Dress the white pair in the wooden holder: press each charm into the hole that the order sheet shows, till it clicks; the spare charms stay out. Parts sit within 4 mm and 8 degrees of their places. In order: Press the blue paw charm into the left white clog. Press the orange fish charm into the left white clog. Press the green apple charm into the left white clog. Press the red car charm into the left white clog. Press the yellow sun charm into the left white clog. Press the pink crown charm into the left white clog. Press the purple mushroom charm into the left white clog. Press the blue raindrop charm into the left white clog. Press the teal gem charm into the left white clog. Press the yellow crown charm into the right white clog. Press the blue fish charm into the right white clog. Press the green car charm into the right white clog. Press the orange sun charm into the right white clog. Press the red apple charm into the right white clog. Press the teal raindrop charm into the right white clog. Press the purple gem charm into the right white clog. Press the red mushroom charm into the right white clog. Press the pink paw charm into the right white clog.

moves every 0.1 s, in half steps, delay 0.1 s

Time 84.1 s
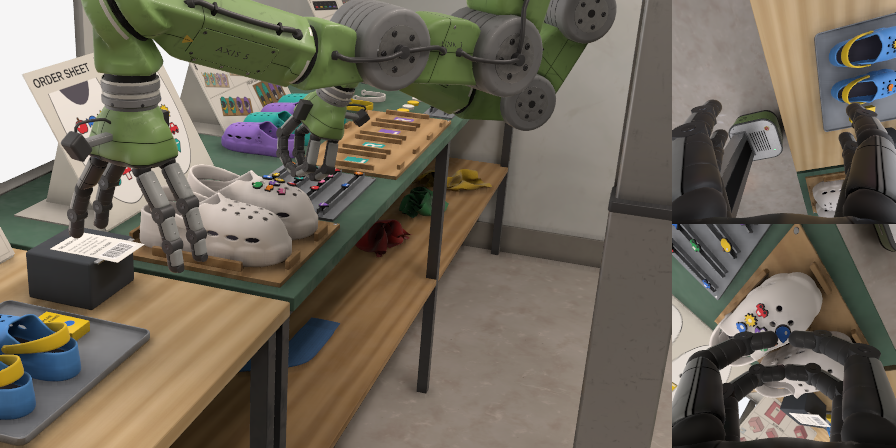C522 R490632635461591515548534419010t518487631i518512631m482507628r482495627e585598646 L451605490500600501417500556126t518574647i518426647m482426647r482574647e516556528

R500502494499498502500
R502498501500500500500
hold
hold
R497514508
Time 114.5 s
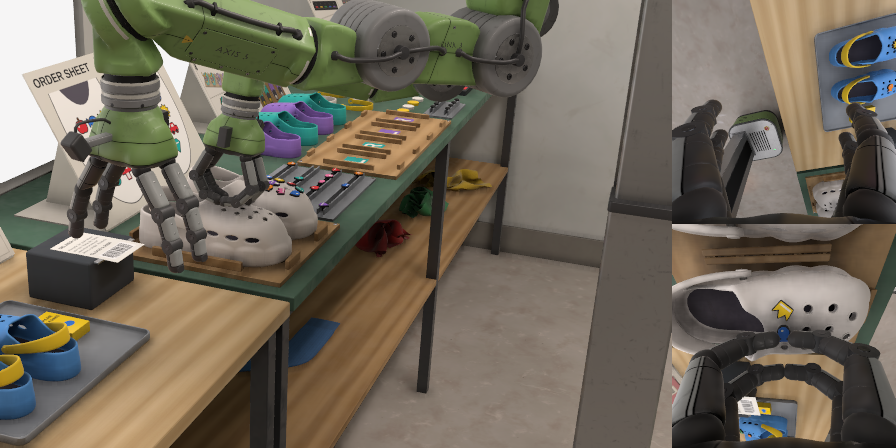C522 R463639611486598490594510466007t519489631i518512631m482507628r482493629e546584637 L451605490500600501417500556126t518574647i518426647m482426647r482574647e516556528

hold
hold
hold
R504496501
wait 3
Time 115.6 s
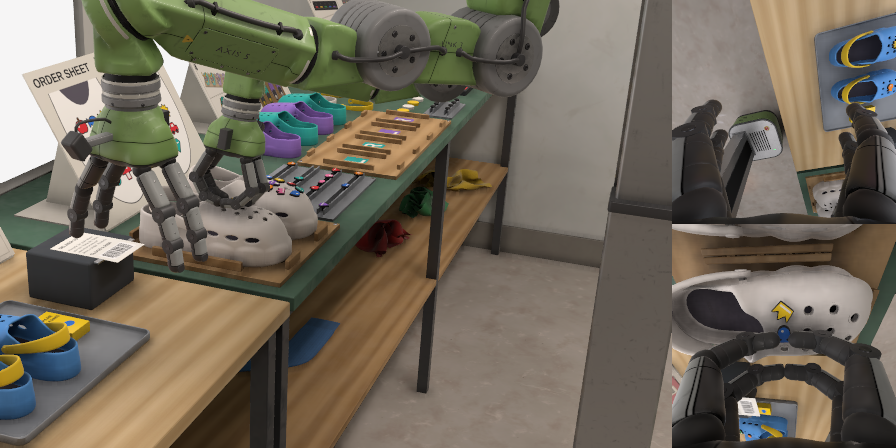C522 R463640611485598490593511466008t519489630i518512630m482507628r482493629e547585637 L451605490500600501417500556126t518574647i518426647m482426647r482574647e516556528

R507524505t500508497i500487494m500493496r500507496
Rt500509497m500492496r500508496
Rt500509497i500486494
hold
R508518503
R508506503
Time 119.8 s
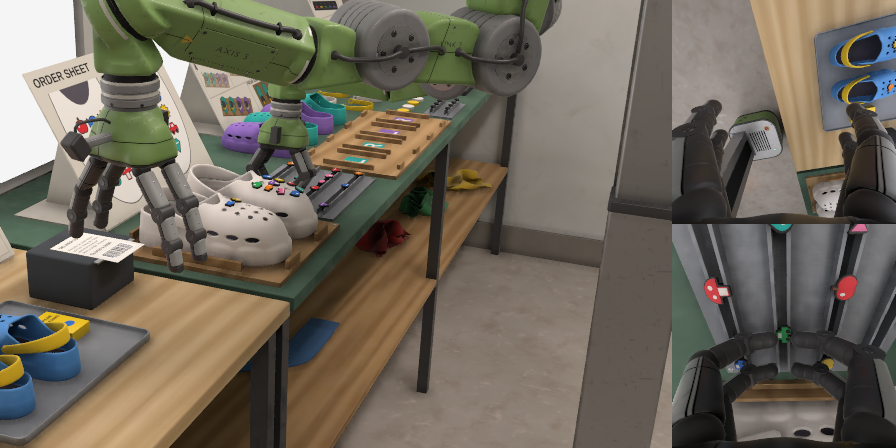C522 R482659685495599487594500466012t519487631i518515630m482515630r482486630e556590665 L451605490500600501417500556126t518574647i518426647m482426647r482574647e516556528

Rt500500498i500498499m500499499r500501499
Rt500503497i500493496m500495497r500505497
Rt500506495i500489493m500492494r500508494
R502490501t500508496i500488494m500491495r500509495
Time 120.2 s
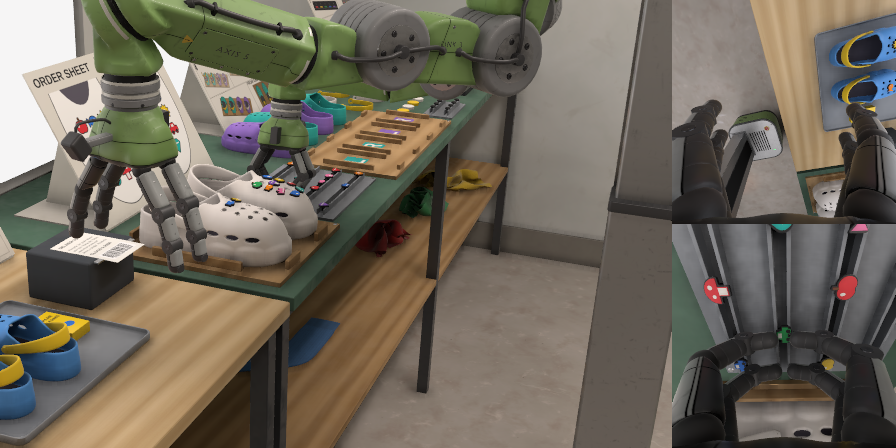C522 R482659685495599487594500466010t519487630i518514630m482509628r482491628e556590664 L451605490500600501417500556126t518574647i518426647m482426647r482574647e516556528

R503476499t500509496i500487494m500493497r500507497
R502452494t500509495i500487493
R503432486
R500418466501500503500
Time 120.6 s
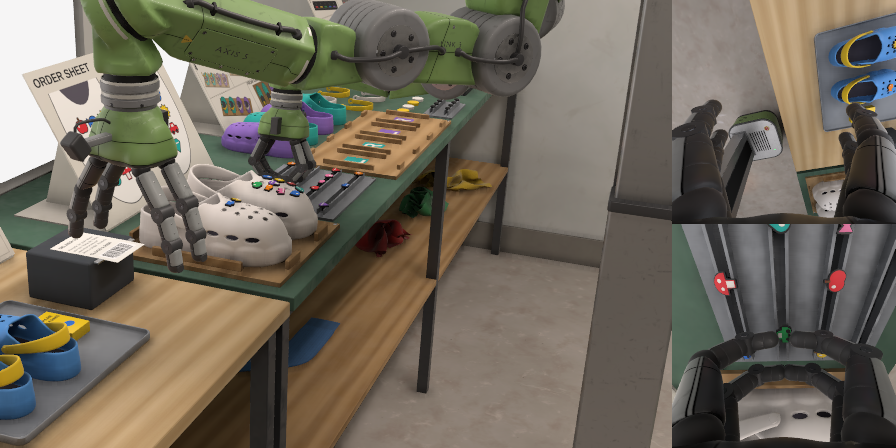C522 R482652684495599487594501466010t519488631i518513631m482506627r482494627e557590664 L451605490500600500417500556126t518574647i518426647m482426647r482574647e516556528

R499416444501500503500
R496422428501500503500t500508495i500488494m500496498r500504498
R493432419499500502500t500507495i500489494
R493452408499500502500m500497498
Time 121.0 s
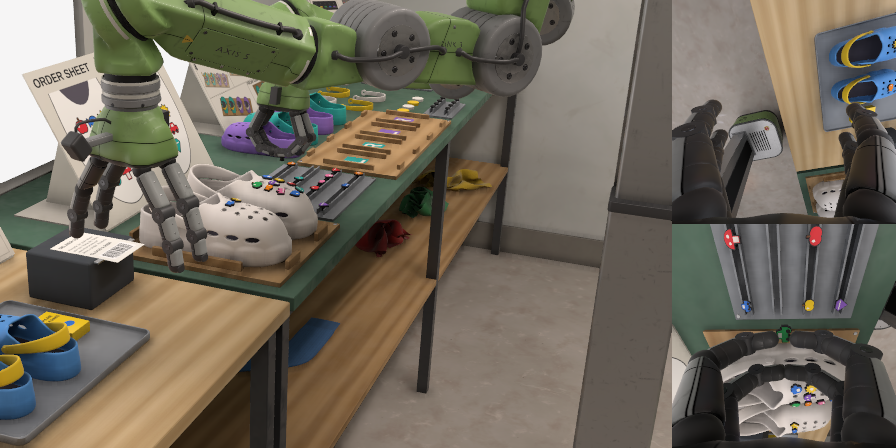C522 R481635671492599488594504466010t519488631i518513631m482506628r482494628e559589660 L451605490500600501417500556126t518574647i518426647m482426647r482574647e516556528

R493470402501500504500r500503498
R493486395t500507496i500490495
R493494395499500504500m500497499
R494498394501500504500
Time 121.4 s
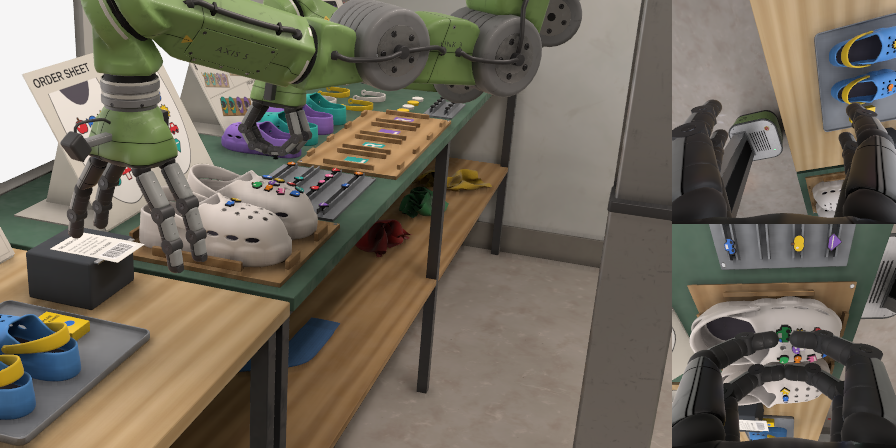C522 R479630653490599489594506466010t519488631i518513631m482507627r482494628e560589653 L451605490500600500417500556126t518574647i518426647m482426647r482574647e516556528

R495500394
R493500395501500504500t500506496r500503499
R492500397m500498499
R493500395499498504500r500502499
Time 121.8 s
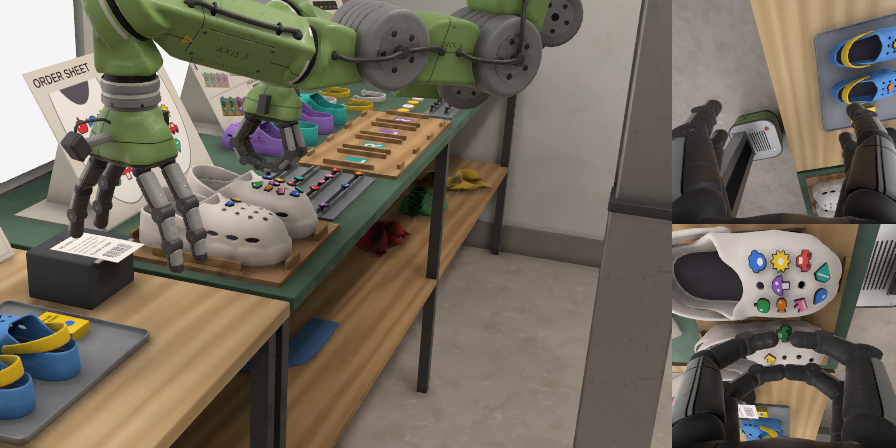C522 R477630628487599491593509466010t519488631i518513631m482506628r482494628e559589645 L451605490500600500417500556126t518574647i518426647m482426647r482574647e516556528

R493498400499498504500
R497502420499500504500
R498504446
R499500474
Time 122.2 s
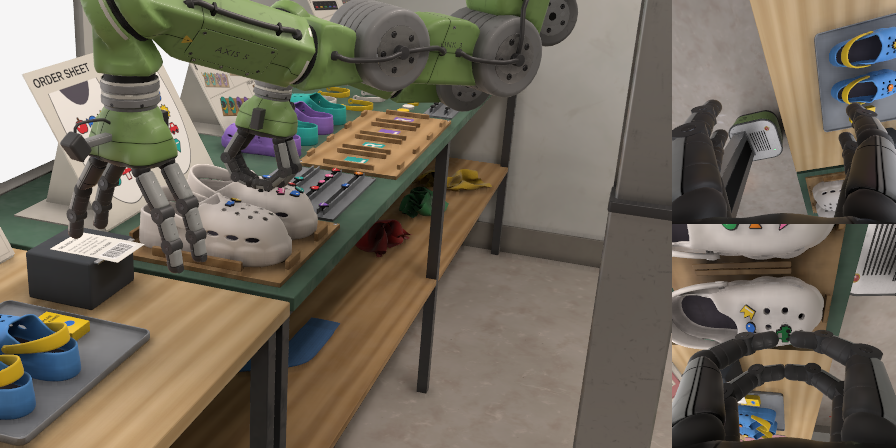C522 R475631609485598491593511466010t519488631i518513631m482507628r482494628e556588638 L451605490500600500417500556126t518574647i518426647m482426647r482574647e516556528

R502498494i500491495
R504498501
hold
R502502501
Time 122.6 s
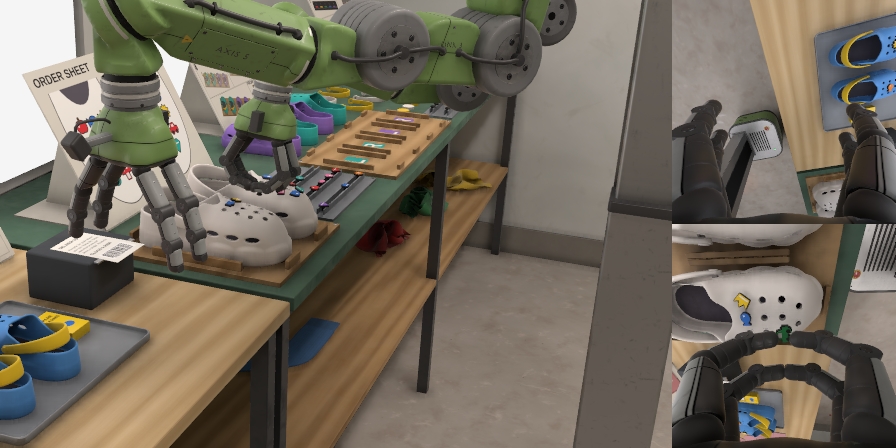C522 R475631607485598490593511466010t519488631i518513631m482507628r482494628e556588636 L451605490500600500417500556126t518574647i518426647m482426647r482574647e516556529

R499514502
R497528503
R499530504
R501526504
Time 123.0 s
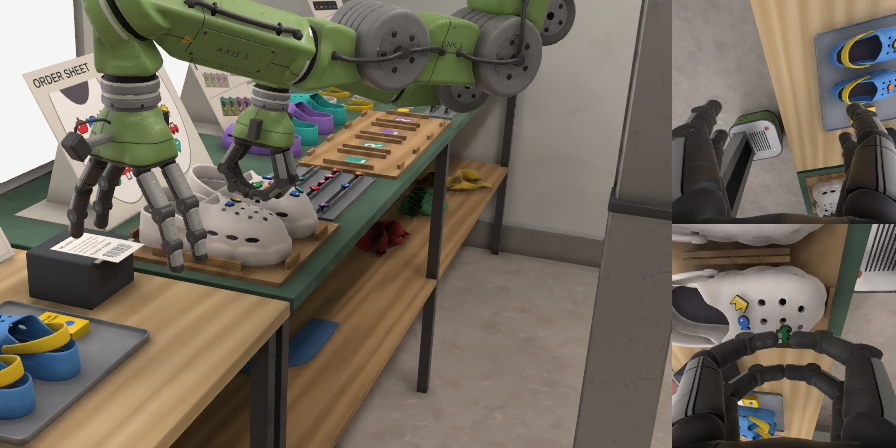C522 R474635607485598490593511466010t519488631i518513631m482507628r482494628e556589637 L451605490500600501417500556126t518574647i518426647m482426647r482574647e516556528

R501518503
R501514503
R502508501
R502506501
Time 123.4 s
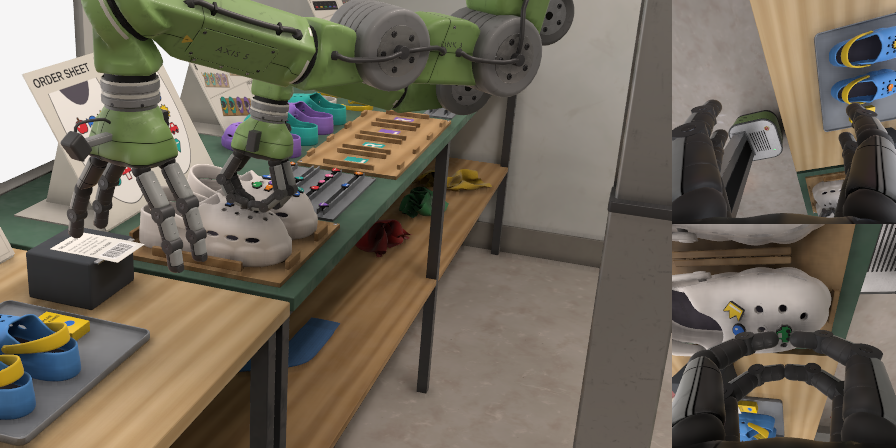C522 R474639607485598490593511466010t519488631i518513631m482507628r482494628e556590637 L451605490500600500417500556126t518574647i518426647m482426647r482574647e516556528

hold
hold
hold
R503510503
R505518504
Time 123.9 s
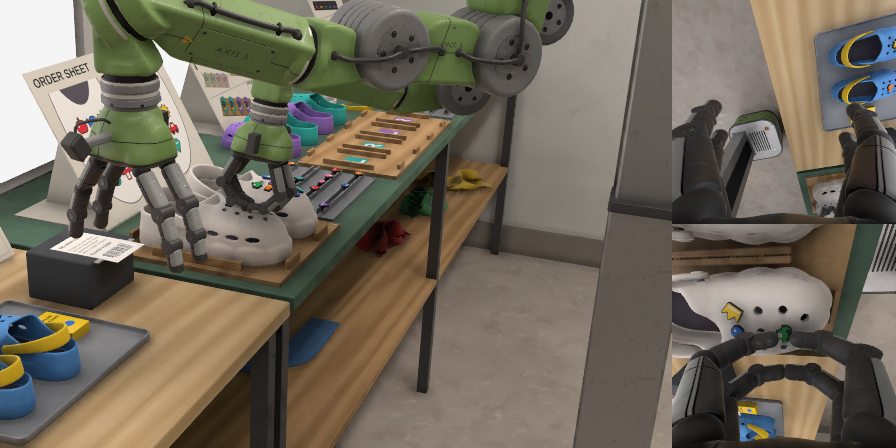C522 R474640607485598490593511466010t519488631i518513631m482507628r482494628e556590637 L451605490500600501417500556126t518574647i518426647m482426647r482574647e516556528

R505522504
R507526505t500507497i500487494m500495497r500505497
Rt500508497i500486493m500494496r500506496
Rt500509496i500486494
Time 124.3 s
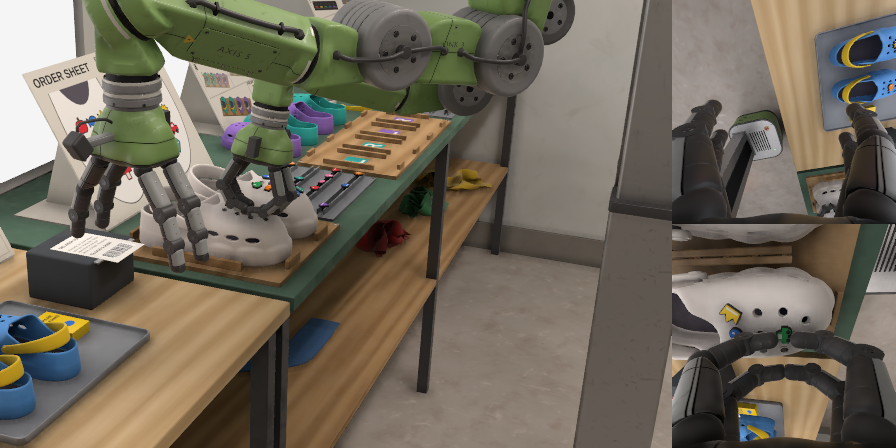C522 R474641607484598491593512466011t519487629i518514629m482506628r482494628e556590637 L451605490500600501417500556126t518574647i518426647m482426647r482574647e516556528

hold
hold
R506506502t500509497
R504494501t500507497i500489496m500495497r500505497
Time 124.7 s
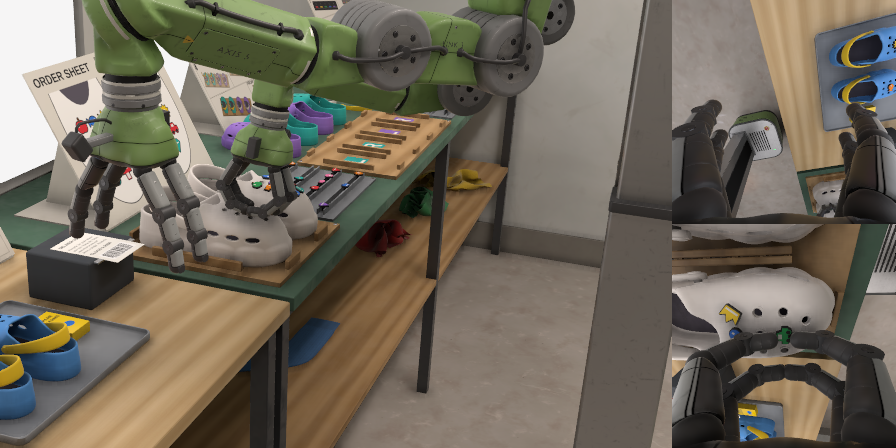C522 R474641607484598491593512466011t519487629i518514629m482506628r482494628e556590637 L451605490500600501417500556126t518574647i518426647m482426647r482574647e516556528

R504492501496500501500t500502498i500496498m500498499r500502499
R504492501493498502500t500499499i500500499m500501500r500499500
R504492501t500498499i500502499
R504492501497500501500t500498499i500503499m500502500r500498500
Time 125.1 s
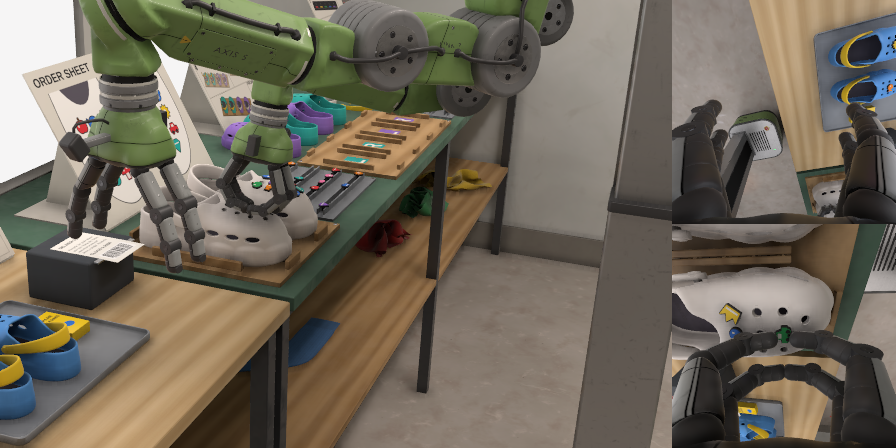C522 R474641607485598490593511466010t519487630i518513630m482507628r482494628e557590637 L450605490500600500417500556126t518574647i518426647m482426647r482574647e516556529

R504488499t500499500i500502500m500504500r500496500
R505478504t500499501i500502501m500506502r500493502
R512464519t500496501i500504501m500509502r500491502
R522456540t500496501i500503501r500492502
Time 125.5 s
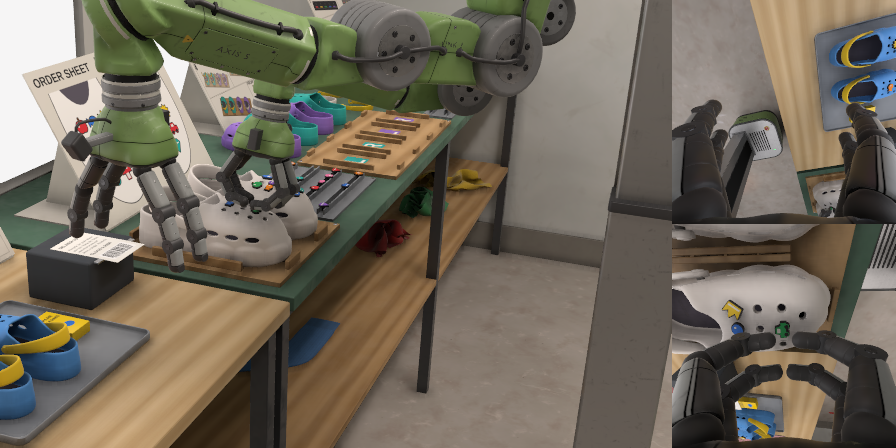C522 R474638607484598488593511466014t518485629i518515629m482510628r482491628e557590638 L451605490500600501417500556126t518574647i518426647m482426647r482574647e516556528

R533466567500496500500
R542482590501494498500m500503501
R546492602499492496500
R544496603499492496500
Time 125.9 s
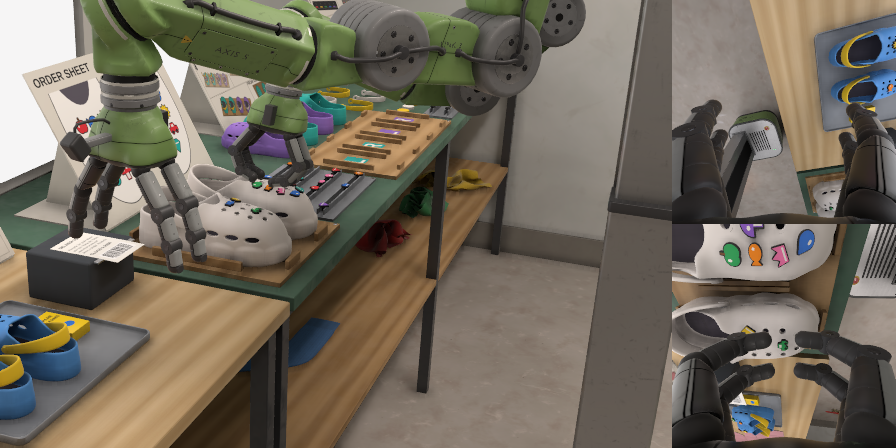C522 R480631620484598487594511468021t519481630i518518630m482518630r482482630e563592643 L451605490500600501417500556126t518574647i518426647m482426647r482574647e516556528

R543498600501492496500
R543498600502490494500
R544498603502490494500
R546500602501490496500
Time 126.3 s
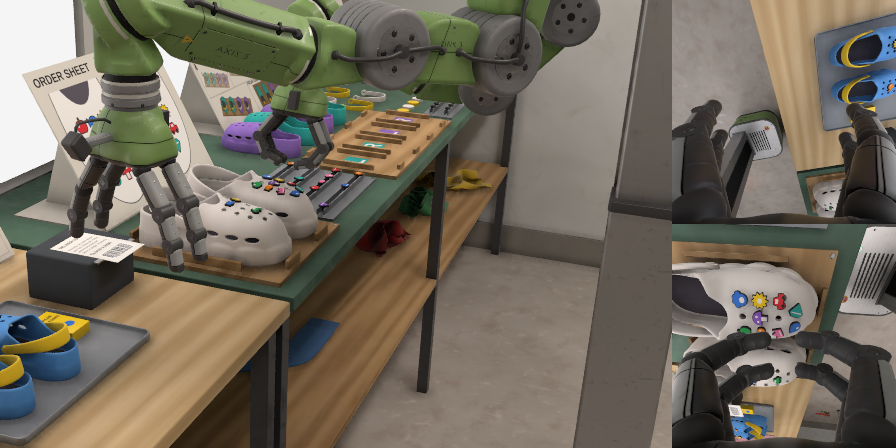C522 R488630638487598486596509473021t519481630i518518630m482519630r482482630e570592649 L451605490500600501417500556126t518574647i518426647m482426647r482574647e516556528

R546504602501490496500
R546510602502490494500
R545518601502490494500
R543524600501490496500
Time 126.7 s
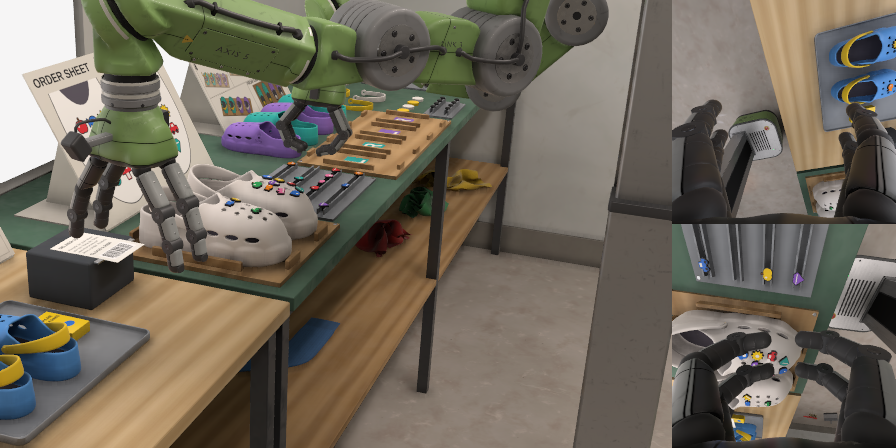C522 R498631662491599485598506481021t519481630i518518630m482519630r482482630e575592654 L451605490500600501417500556126t518574647i518426647m482426647r482574647e516556528

R543528598501492496500
R543530598501492496500
R544530597501490496500
R544530597503490497500
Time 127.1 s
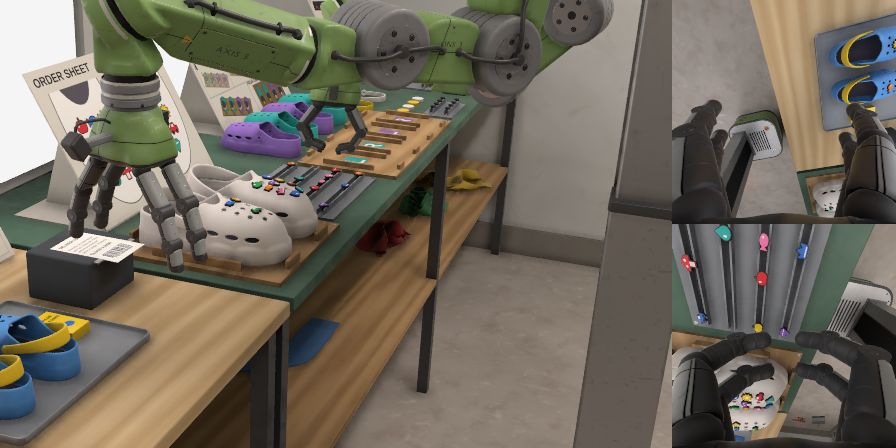C522 R506637682494599485599504487021t519481630i518518630m482519630r482482630e577591658 L451605490500600501417500556126t518574647i518426647m482426647r482574647e516556528

R544530597503490497500
R544532597503492497500
R543536594503494497500
R537542586503496497500
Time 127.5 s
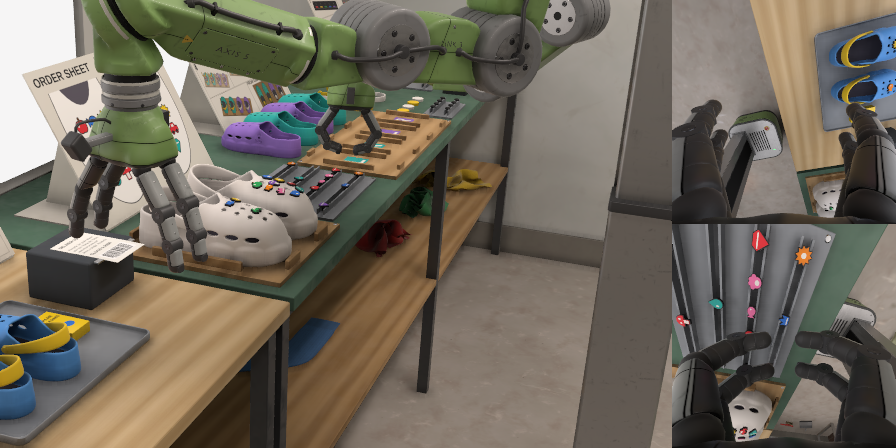C522 R514642700497599485600502494021t519481630i518518630m482519630r482482630e576591664 L451605490500600501417500556126t518574647i518426647m482426647r482574647e516556528

R525544560
R514542531502498501500
R507526511
hold
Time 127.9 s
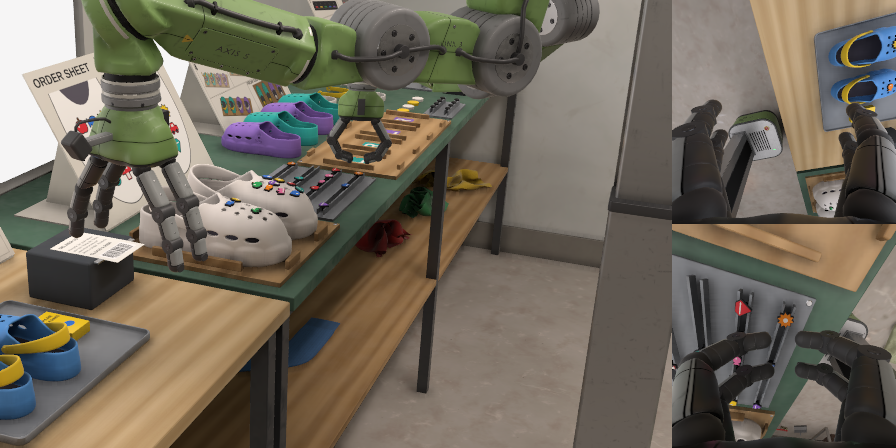C522 R520652715499599485600500497021t519481630i518518630m482519630r482482630e575591669 L451605490500600500417500556126t518574647i518426647m482426647r482574647e516556528

hold
hold
hold
hold
